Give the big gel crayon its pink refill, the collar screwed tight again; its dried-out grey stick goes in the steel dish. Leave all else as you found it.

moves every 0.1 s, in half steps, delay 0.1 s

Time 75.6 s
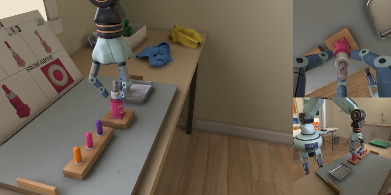C530 R477573395500600500598500518036t500474646i522513647m477513646e553469381

Rt500505500i496497500m504498500
R500500500500498500500
R500500500500496500500i496497500m504498500
R500500500500492500500t500505500i495497500m504498500
R500500500500476500500i495498500m504498500
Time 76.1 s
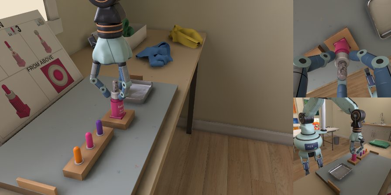C530 R477573395500600500598500520028t500478646i519511647m481511646e553469381

R500500500500456500500t500505500i499500500m504498500
R500500500500430500500t500502499i496497498m504498498
R500500500500408500500t500506497i491493495m509496495
R500500500500398500500t500510495i486490492m514493492
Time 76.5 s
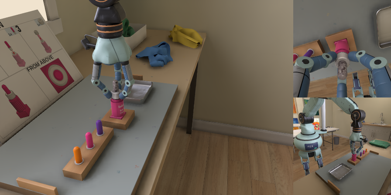C530 R477573395500600500586500550024t500481647i517511647m482510647e553469381

R500500500498394501500
R500498500498396501500t500510495
R500498500500394500500
R500498500500396500500m513494494
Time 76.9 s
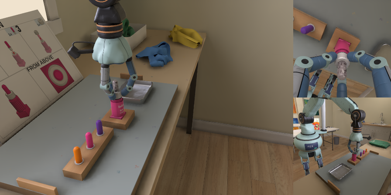C530 R477573395500600500526500596022t500481646i516510646m483509646e553469381

R500500500500394500500
R500500500498394501500
R500500500498394501500
R500500500500396500500
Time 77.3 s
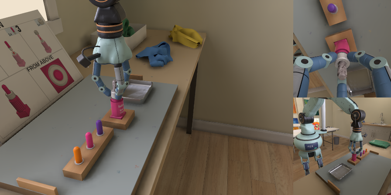C530 R477573395500600500450500587022t500481646i516510646m483509646e553469381

R500498500500396500500
R500498500500396500500
R500500500500396500500
R500500500500394500500
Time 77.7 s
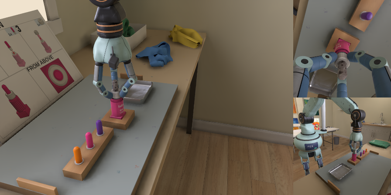C530 R477573395500600500403500526022t500481646i516510646m483509646e553469381

R500500500500396500500
R500500500500396500500
R500500500500396500500
R500500500500396500500
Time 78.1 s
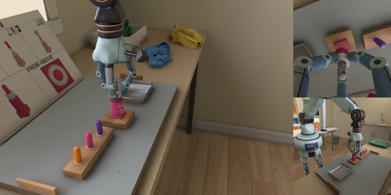C530 R477573395500600500414500450022t500481646i516510646m483509646e553469381

R500500500500396500500
R500498500500394500500
R500498500500394500500
R500500500500394500500i488490493
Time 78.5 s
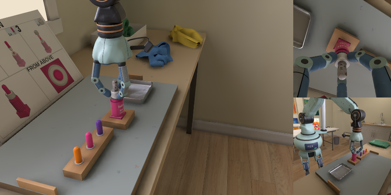C530 R477573395500600500474500403022t500481646i516510646m483509646e553468381

R500500500500396500500
R500500500500396500500
R500500500500398500500
R500500500500414500500
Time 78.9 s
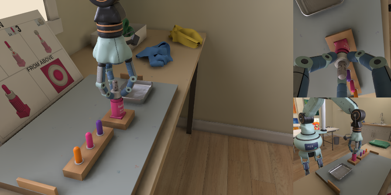C530 R477572395500600500550500414022t500481646i516509646m483509646e553469381

R500500500500434500500
R500500500500464500500
R500500500500488500500
hold
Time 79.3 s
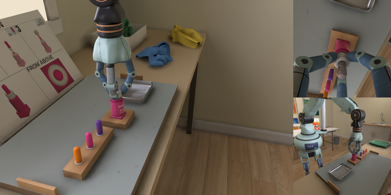C530 R477572395500600500585500448022t500481646i516509646m483509646e553469381

hold
Rt500505498i494495497m507497497
R500498500500506500500t500501500i499500500m501500500
R500498500500530500500t500498500i502501500m498501500
R500500500500556500500t500496500i503502500m496502500
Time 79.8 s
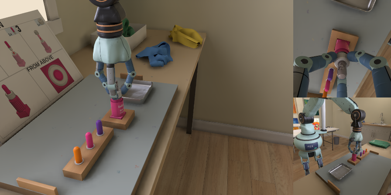C530 R477572395500600500585500447023t500480646i517509647m483510646e553469381

R500500500500580500500t500496499i504502499
R500500500500596500500t500497500m497501500
R500500500500604500500t500498500i503502500m498501500
R500500500500604500500
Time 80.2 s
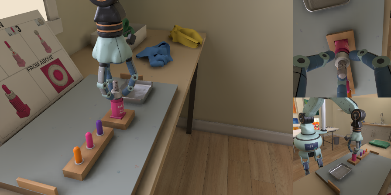C530 R477572395500600500544500410031t500476646i521511646m479511646e553469381

R500500500500604500500t500498500m499501500
R500500500500606500500
R500500500500604500500
R500500500499602498500
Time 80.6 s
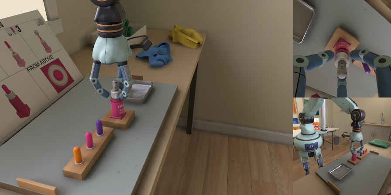C530 R477572395500600500467500406035t500474646i522513646m478512646e553468381

R500500500499602498500
R500500500502604499500
R500500500502606499500
R500500500500606500500
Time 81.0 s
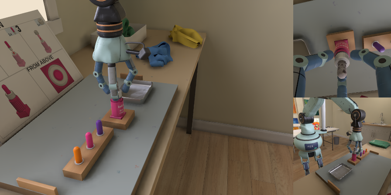C530 R477572395500600500411500455035t500474646i522513646m478513646e553469381

R500500500500604500500
R500500500500602500500
R500500500500604500500
R500500500500606500500
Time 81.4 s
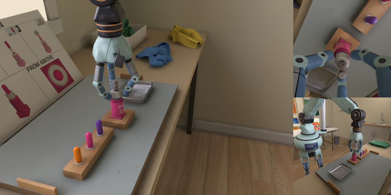C530 R477572395500600500405500531035t500474646i522513646m478513646e553469381

R500500500500604500500
R500500500502604499500
R500500500502604499500
R500500500500604500500
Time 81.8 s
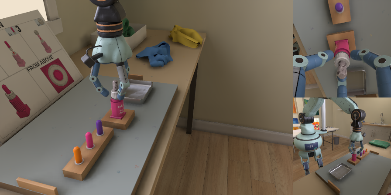C530 R477572395500600500455500589035t500474646i522513646m478513646e553469381

R500500500500604500500
R500500500500604500500
R500500500500604500500
R500500500502604499500
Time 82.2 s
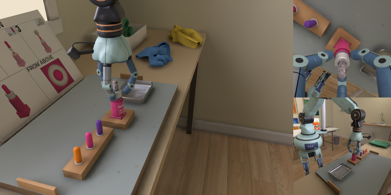C530 R477572395500600500530500595035t500474646i522513646m478513646e553469381

R500500500502604499500
R500500500500602500500
R500500500500584500500
R500500500502564499500
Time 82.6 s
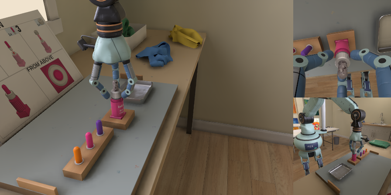C530 R477572395500600500588500547035t500474646i522513646m478513646e553469381

R500500500502536499500
R500500500500512500500
hold
hold
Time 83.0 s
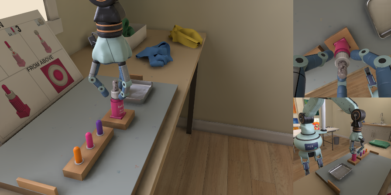C530 R477572395500600500598500518035t500474646i522513646m478513646e553469381

Rt500504500i496498500m504498500
R500500500500498500500
R500500500500496500500i496498500
R500500500500492500500t500504500i496498500m504498500
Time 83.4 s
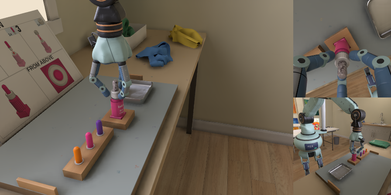C530 R477572395500600500598500519029t500477646i519511646m481511646e553469381

R500500500500476500500i496498500m504498500
R500500500500456500500t500504500i498499500
R500500500500430500500t500501500i497498499m502499499
R500500500498406501500t500505498i492495496m508496496
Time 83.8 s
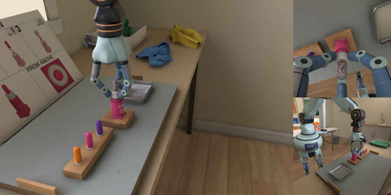C530 R477572395500600500590500543025t500480647i518511647m482510647e553469381

R500500500498398501500t500509496i487492493m513493493
R500500500500394500500t500510495i486491492m514493492
R500500500500396500500i487492493m514494493
R500500500500394500500
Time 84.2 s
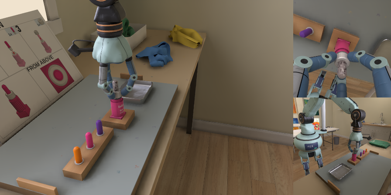C530 R477572395500600500536500593022t500481646i516510646m483509646e553469381

R500498500498394501500
R500498500498394501500i488491493
R500500500500396500500
R500500500500394500500
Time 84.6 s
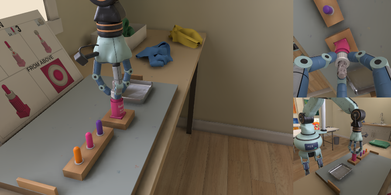C530 R477572395500600500459500591022t500481646i516510646m483509646e553469381

R500500500500394500500
R500500500498396501500
R500500500498394501500
R500500500500396500500
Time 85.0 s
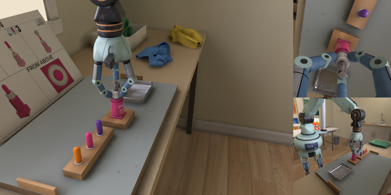C530 R477572395500600500407500536022t500481646i516510646m483509646e553468381

R500500500500394500500
R500498500500394500500
R500498500500394500500
R500500500500394500500
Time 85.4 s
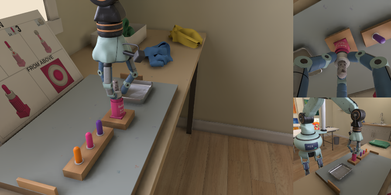C530 R477572395500600500409500459022t500481646i516510646m483509646e553468381

R500500500500394500500
R500500500500394500500
R500500500500396500500
R500500500500396500500i488491494m514496494
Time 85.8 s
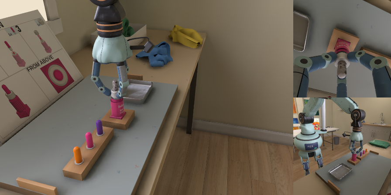C530 R477572395500600500465500406022t500481646i516510646m483509646e553468381

R502500499500394500500
R502500499498394501500
R500500500498396501500
R500500500500400500500
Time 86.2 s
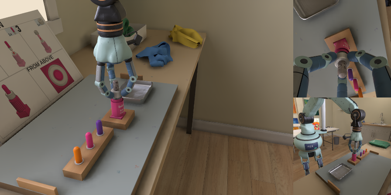C530 R478572395500600499542500409022t500481646i517509646m484510646e553468381

R500500500500414500500
R500500500500434500500
R500500500500464500500
Ri487492493m512494494
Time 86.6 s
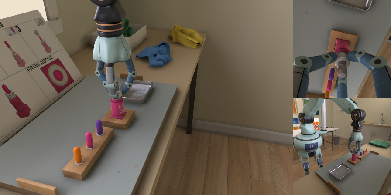C530 R478572395500600500584500446022t500481646i517509646m484510646e553468381

hold
hold
Rt500505498i493496497m507497497
R500500500500506500500t500501500i500499500m501500500
R500500500500530500500t500498500i502501500m498501500
